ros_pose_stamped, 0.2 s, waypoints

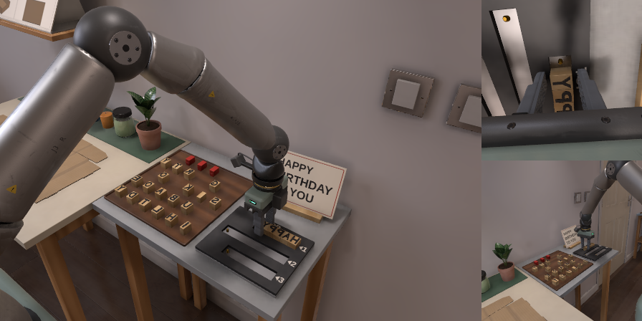R 579 -162 32, 0 0 -100, 100 0 0, 38. Base. Camera 15 -483 645, 68 48 -56, 58 -81 2
pose: {position: {x: 0.5788, y: -0.1621, z: 0.0317}, orientation: {x: 0.708, y: 0.706, z: 0.000, w: 0.001}}
gripper: {position: 0.0379}
base: {forward: 0.0000, left: 0.0000, turn_left: 0.000}

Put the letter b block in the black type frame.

pose: {position: {x: 0.5789, y: -0.1621, z: 0.0321}, orientation: {x: 0.708, y: 0.707, z: -0.002, w: 0.000}}
base: {forward: 0.0000, left: -0.0002, turn_left: 0.000}
